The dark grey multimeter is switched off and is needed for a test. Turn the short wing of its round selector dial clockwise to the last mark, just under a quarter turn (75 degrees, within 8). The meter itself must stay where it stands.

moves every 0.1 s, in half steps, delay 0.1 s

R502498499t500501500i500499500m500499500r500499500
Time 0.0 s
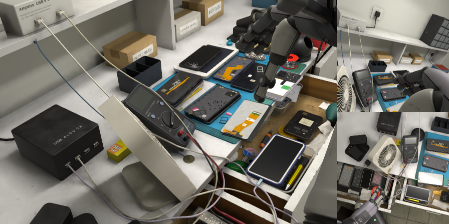C535 R523554347451586515497482598081t513490603i518589604m503590605r489590602e522568266

R499510516494492496500t500509501i500491501m500491500r500491500
R491528544487480491500t500511501i500487501m500488500r500488500
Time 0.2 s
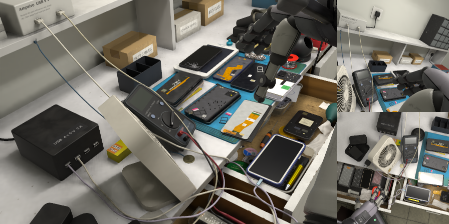C535 R523554348451586515497482598081t513490603i518588605m503589605r489589602e522568266

R484554582480462489500t500515501i500486501m500488500r500488500
R480576615480444494500t500513500i500488500m500488500r500489500
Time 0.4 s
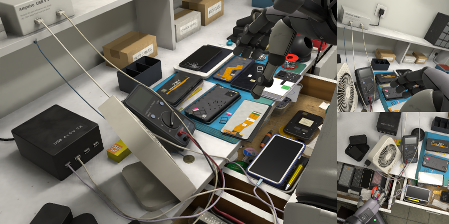C535 R522556351453588509492486599068t513499604i518578605m503580605r489580602e521566268

R475594632489432500500t500512500i500489500m500488500r500488500e472412651
R471606639505426511500t500512500i500490500m500488500r500488500
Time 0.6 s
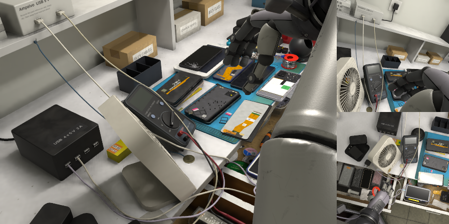C535 R520562359455589496477492597053t513507605i518571606m503574605r490574602e518560277

R467612636523426516500t500511500i500490500m500488500r500488500
R466614632540428519500t500506499i500497499m500499499r500494500
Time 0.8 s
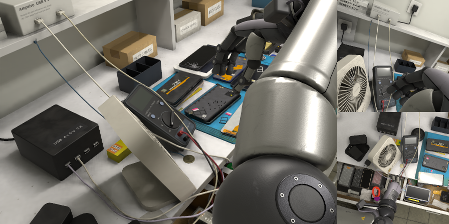C535 R518571370455588487458491590040t513513605i518565606m503566605r490566602e516553289

R465614626554428517500t502520495i500489497m500495498r500495500e509542654
R462612620564430515500t500501500i500499500m500499500r500498500
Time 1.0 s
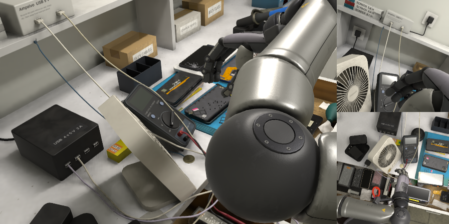C535 R516577378453587486445484582032t513517604i518562605m503563605r490562602e516552302

R463608611570430510500t501513497i500490498m500493499
R463602602572432509500t499493502i500503501m500498501
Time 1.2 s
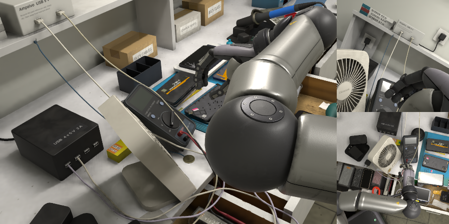C535 R512589390452587492429466561022t513525603i518558604m503561605r490560602e517556314

R465592588571434507500i500502501
R469582576566440505500
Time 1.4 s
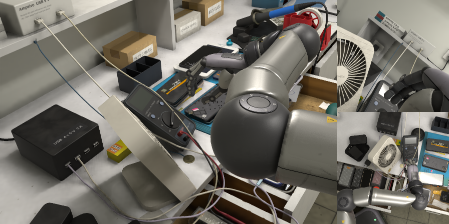C535 R509597399451587500420455540020t513525603i518556604m503559605r490560602e519562323

R475568560557448505500
R479554547546458503500
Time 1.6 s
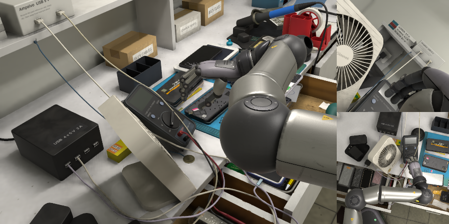C535 R506603405449586507416449517027t513520604i518559605m503560605r490560602e523568331

R487534530530472504500
R493518514517484503500
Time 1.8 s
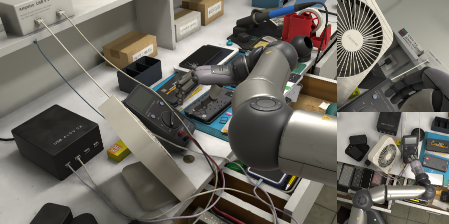C535 R504608409447584511415447501027t512520604i518559606m503560605r490560602e526572336

hold
hold
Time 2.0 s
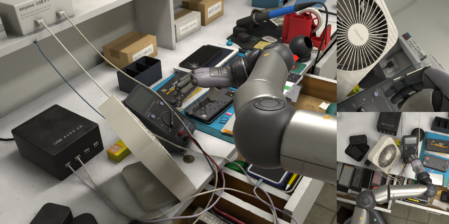C535 R504609410446583512416446495027t512520604i518559606m503560605r490560602e528574339

hold
hold
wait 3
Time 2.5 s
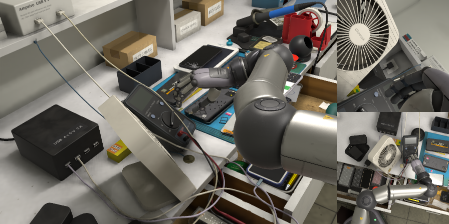C535 R504609410446583512416446494027t512520604i518559606m503560605r490560602e528574339

hold
R490510502t500501500i500499500m500499500r500497500
R479524507t501509498i500494498m500498499
R466540513502502499500t500502500i500497500m500497500
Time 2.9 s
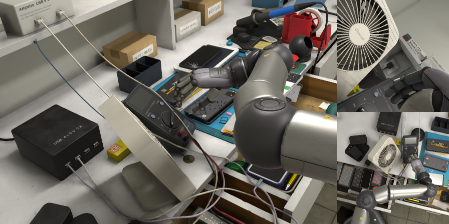C535 R504609410446583512416446495027t512520604i518559606m503559605r490560602e528574339

R461550516t501511498i500494499m500497500
R465546514t500498501i500501501m500499501
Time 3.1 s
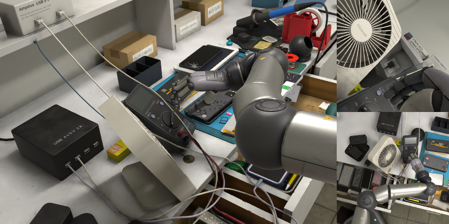C535 R501612411446583512416446495020t513524604i518556604m503558605r490557602e529575339

R472536511e511522510
R481524506e509522505
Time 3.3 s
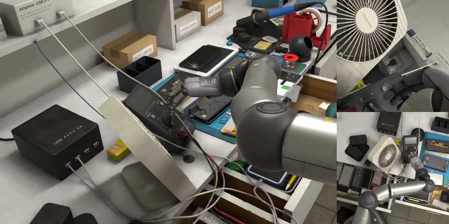C535 R498617413446583513416446495015t513527603i518554605m503557605r490557602e529577340

R488516503e506516504
hold
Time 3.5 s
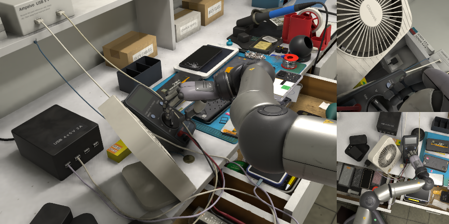C535 R496619413446583513416446495021t513523604i518556605m503557606r490557602e530579341

hold
hold
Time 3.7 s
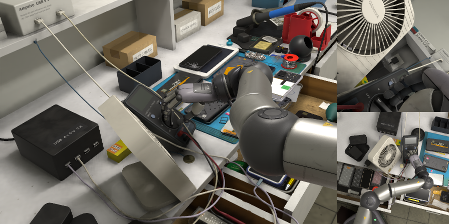C535 R495620414446583513416446495021t513523604i518556605m503557606r490557602e530579341

R499500498t500504500i500495500m500495500r500495500
R499500498498500501500t500505500m500494500
